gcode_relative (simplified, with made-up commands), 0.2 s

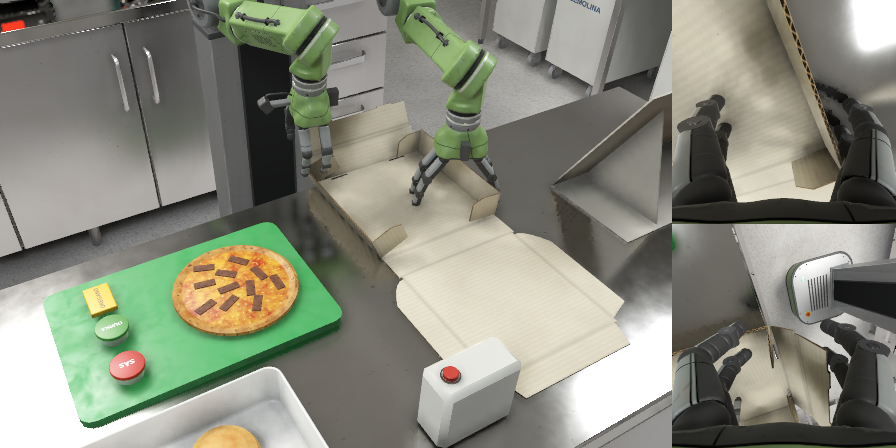R 415 -137 75, -18 4 -98, -96 21 19, 82, tips 19 -49 147, 18 49 147, -18 51 147, -18 -49 147. L 602 75 16, 1 1 -100, 47 88 1, 126, tips 18 74 146, 18 -74 146, -18 -74 147, -18 72 147. Base. Camera 1381 -633 780, -67 39 -63, 50 87 0

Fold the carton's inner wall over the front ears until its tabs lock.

T1 G91 G1 X5.7 Y0.3 Z-2.0 A1.5 B6.8 C0.5 S82.3
T2 G91 G1 X0.0 Y0.0 Z0.0 A0.0 B0.0 C0.0 S116.3
T2 M100 (ring) 0.0 1.0 -0.7
